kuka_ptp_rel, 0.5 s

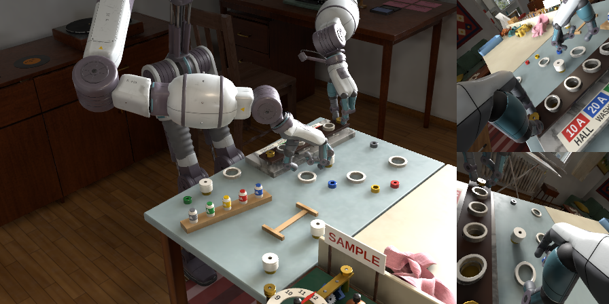R joints 55 47 -67 99 58 -45 -1, 645 -128 819, 1 0 -100, 65 76 1, 35, tips 23 20 140, 23 96 141, 9 54 93. L joints 48 54 -67 120 26 -59 51, 554 145 847, 0 0 -100, -94 33 0, 7, tips 26 -39 153, 23 -77 155, 9 -56 79. Torso joints 549. Base. Camera 1504 -1176 1673, -65 57 -51, 68 73 -6

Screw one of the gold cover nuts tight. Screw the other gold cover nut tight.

R: GRIP(35.6)
L: PTP_REL {A1 4.65, A2 2.58, A3 -3.99, A4 -2.76, A5 13.00, A6 11.49, A7 -20.04}
L: GRIP(0.0)
L: SET_thumb({thumb_x -2.2, thumb_y 0.0, thumb_z 0.0})
L: SET_index({index_x 0.9, index_y 1.0, index_z -0.8})
